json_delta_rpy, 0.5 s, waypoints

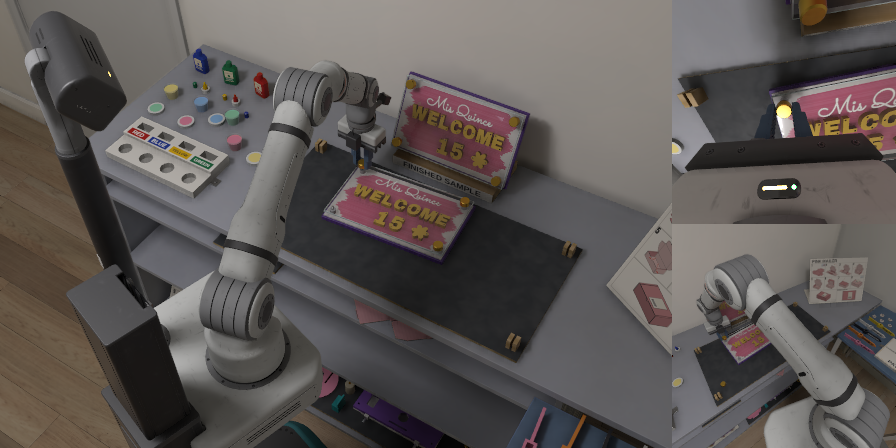R 625 323 60, 0 0 -100, 25 -97 -1, 22. Base. Camera -318 -828 1487, 40 54 -74, 77 -63 -5

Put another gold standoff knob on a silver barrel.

{"arm": {"position": {"x": -0.6, "y": -0.2, "z": -4.4}, "grip": 0.12}, "base": {"forward": 0.2, "left": 0.0, "turn_left": 0.0}}
